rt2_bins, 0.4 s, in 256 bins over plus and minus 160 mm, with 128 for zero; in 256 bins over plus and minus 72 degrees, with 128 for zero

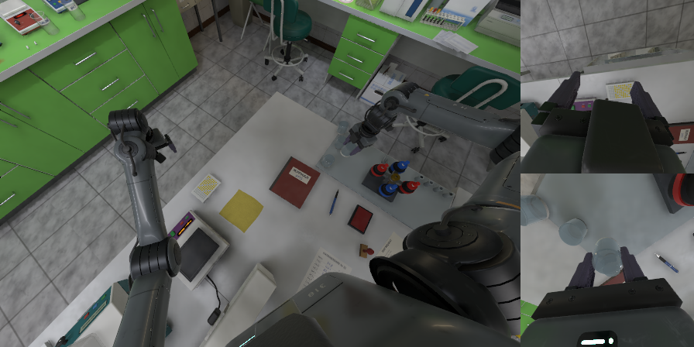R 343 -579 124, 1 3 -100, -99 16 0, 47. L 663 146 228, 14 10 -99, 4 -99 -10, 94. Camera 208 -28 813, 31 -18 -93, -50 -86 0

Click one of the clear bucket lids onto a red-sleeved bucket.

0 83 109 182 134 127 128 151 128 128 128 128 128 128 0
